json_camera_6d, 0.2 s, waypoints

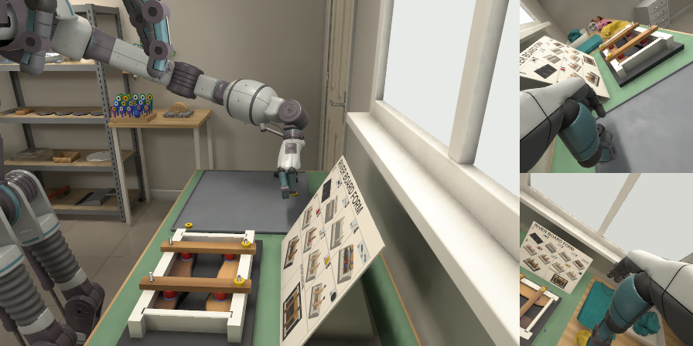R -181 -125 404, 1 93 36, 100 1 -5, 119, tips 21 -14 152, 30 130 154, 6 130 155. L 81 67 1133, 1 94 35, 5 -35 93, 17, tips 24 -32 133, 26 -84 135, 9 -55 93. Base. Camera 561, -1 -93 -36
{"right": {"position": [-0.181, -0.125, 0.404], "rotation": [0.052, -0.363, 0.931, 0.999, 0.009, -0.052], "gripper": 0.119, "thumb": [0.021, -0.014, 0.152], "index": [0.030, 0.130, 0.154], "middle": [0.006, 0.130, 0.155]}, "left": {"position": [0.081, 0.067, 1.133], "rotation": [-0.999, -0.012, 0.049, 0.050, -0.351, 0.935], "gripper": 0.017, "thumb": [0.024, -0.032, 0.133], "index": [0.026, -0.084, 0.135], "middle": [0.009, -0.055, 0.093]}, "base": [0.000, 0.000, 0.000]}

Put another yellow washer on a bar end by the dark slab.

{"right": {"position": [-0.180, -0.124, 0.404], "rotation": [0.051, -0.363, 0.931, 0.999, 0.010, -0.051], "gripper": 0.119, "thumb": [0.021, -0.014, 0.152], "index": [0.030, 0.130, 0.154], "middle": [0.006, 0.130, 0.155]}, "left": {"position": [0.101, 0.058, 1.185], "rotation": [-0.999, -0.012, 0.048, 0.049, -0.357, 0.933], "gripper": 0.017, "thumb": [0.024, -0.032, 0.133], "index": [0.026, -0.084, 0.135], "middle": [0.009, -0.055, 0.093]}, "base": [0.000, 0.000, 0.000]}
